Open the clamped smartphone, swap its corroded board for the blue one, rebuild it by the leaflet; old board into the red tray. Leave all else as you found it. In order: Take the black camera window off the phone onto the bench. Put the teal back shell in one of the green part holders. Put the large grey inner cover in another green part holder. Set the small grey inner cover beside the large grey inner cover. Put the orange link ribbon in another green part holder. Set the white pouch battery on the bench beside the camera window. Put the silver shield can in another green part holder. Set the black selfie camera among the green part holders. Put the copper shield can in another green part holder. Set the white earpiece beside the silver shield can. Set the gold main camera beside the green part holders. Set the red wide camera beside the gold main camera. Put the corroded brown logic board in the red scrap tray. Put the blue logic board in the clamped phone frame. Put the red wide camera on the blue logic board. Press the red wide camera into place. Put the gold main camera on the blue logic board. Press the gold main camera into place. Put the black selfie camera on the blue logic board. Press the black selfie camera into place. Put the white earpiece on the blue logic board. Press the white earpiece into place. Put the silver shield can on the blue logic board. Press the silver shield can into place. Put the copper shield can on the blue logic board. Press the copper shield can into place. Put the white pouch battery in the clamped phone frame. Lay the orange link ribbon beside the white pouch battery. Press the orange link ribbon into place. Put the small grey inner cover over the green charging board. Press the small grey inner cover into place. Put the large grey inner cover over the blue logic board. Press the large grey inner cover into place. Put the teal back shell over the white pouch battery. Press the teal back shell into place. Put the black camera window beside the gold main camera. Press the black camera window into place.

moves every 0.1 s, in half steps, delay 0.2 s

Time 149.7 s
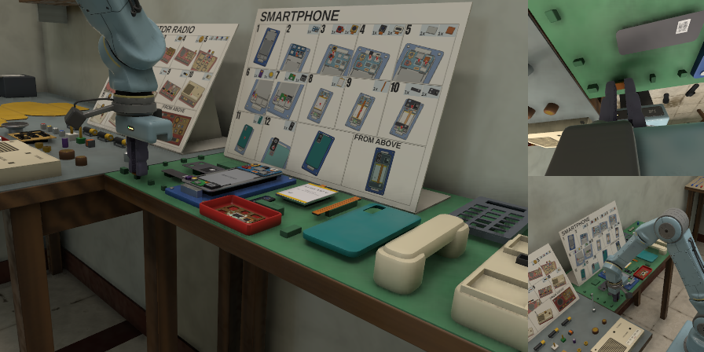C516 R450553432500600501573501431011e421443383

R522466500
R551470499
R577478496
R592488495
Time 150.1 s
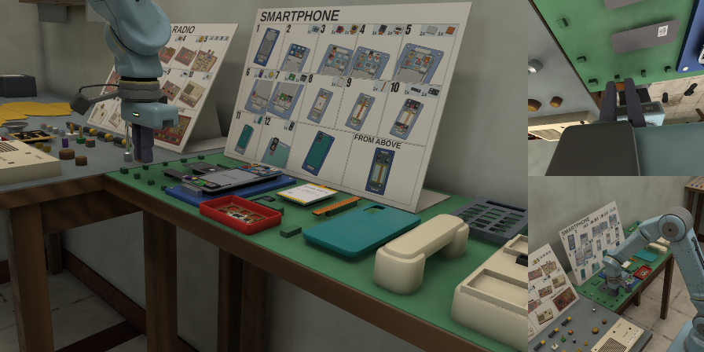C516 R455546432500600501573501431011e421442380

R597492497
R597496497
R599496496
R597496495
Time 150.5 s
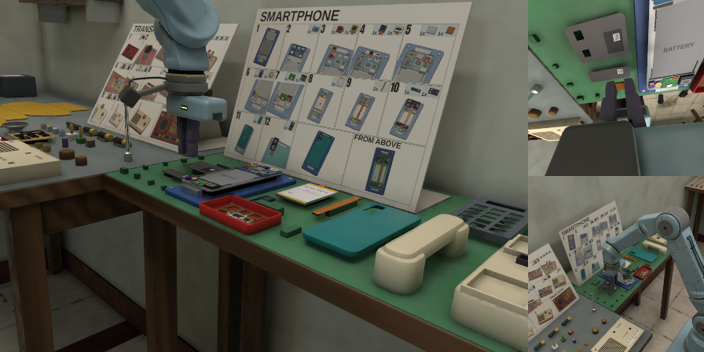C516 R476544431499600501573501431011e431447381

R595496496
R586500496
R571506497
R551514499
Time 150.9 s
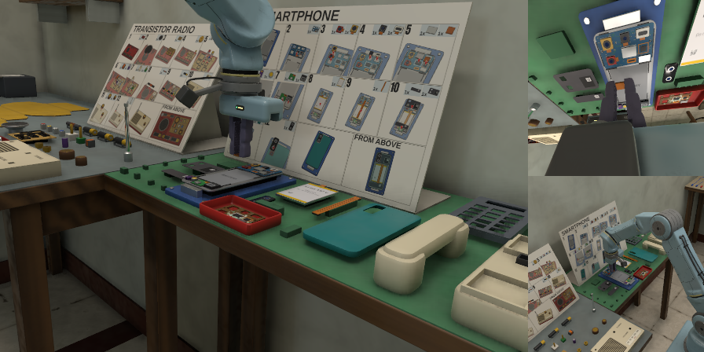C516 R496543431499600501573501431011e442454382

R530518501
R513518500
R504516498
R500512500
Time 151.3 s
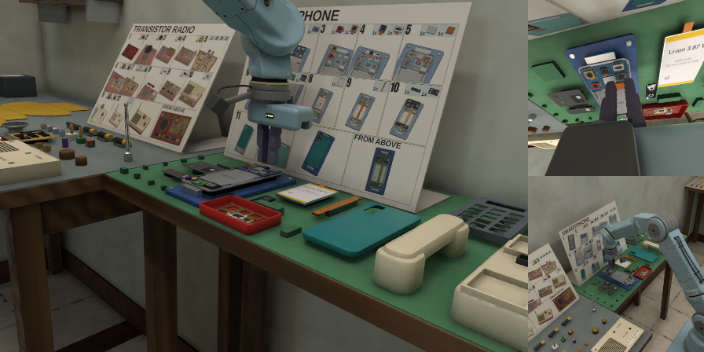C516 R504547431500600501573501431011e448459383

R498506501
hold
hold
hold
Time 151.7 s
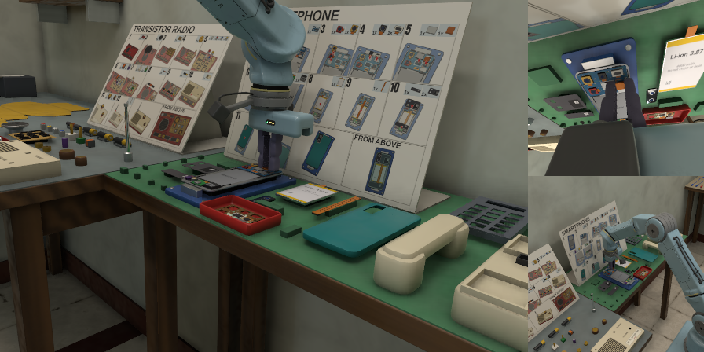C516 R504548431500600501573501431011e448460384

R500504500500502500500
R500508500
R500506500500502500500
hold
hold
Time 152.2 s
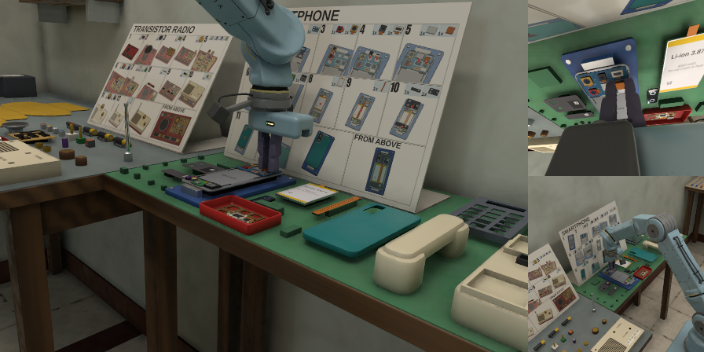C516 R504549431500600501572501431011e448460384

R500502500500500500510
hold
R500502500500500500505
hold
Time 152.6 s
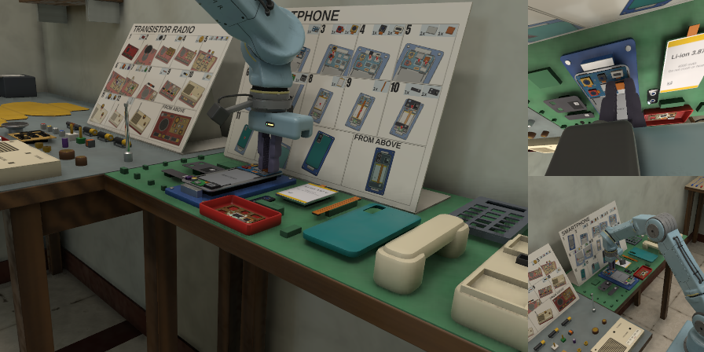C516 R504549431500600501572501430014e448460384

hold
hold
hold
hold
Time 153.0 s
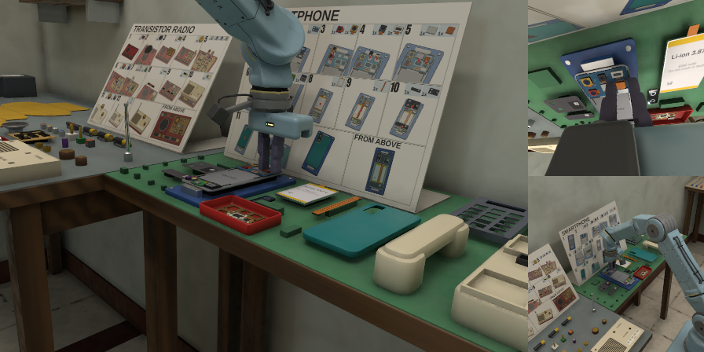C516 R504549431500600501572501430016e448460384

R498502501
R498500501
R498496501
R500492500
R507492492
R515498486
R511504487
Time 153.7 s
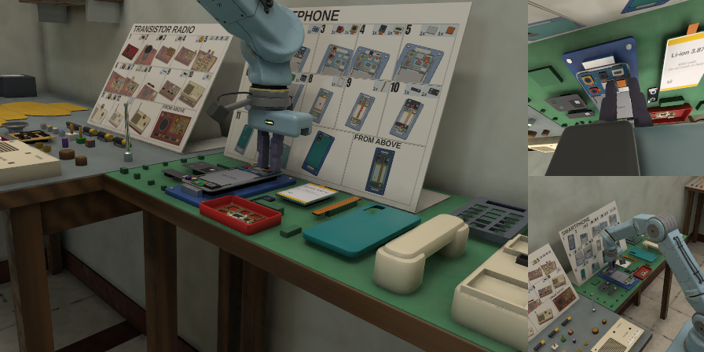C516 R504548430500600501572501430016e448459383

R504510495
R500512500
R500512500
R500516500
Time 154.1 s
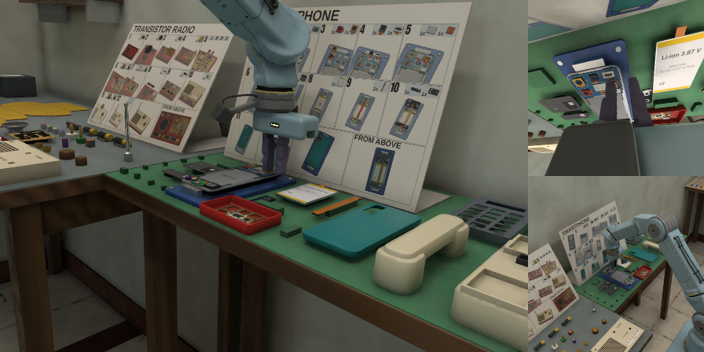C516 R506549428500600501572501430016e449460383

R500520500
hold
hold
R500506500
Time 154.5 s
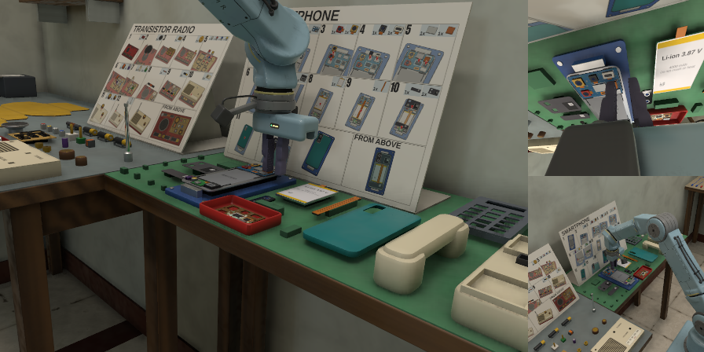C516 R506549428500600502572501430016e449460383

R502494499498500501540
R511484487500500500540
R523478475500498500540
R535490459500498500537
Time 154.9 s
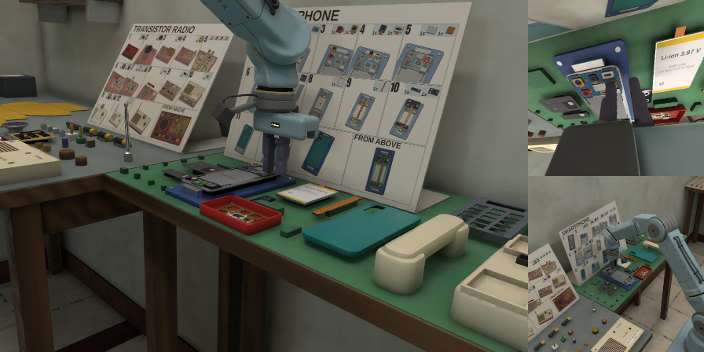C516 R507548428500600501572501430026e449460382

R539510453
R531524464
R514528484
R504518495
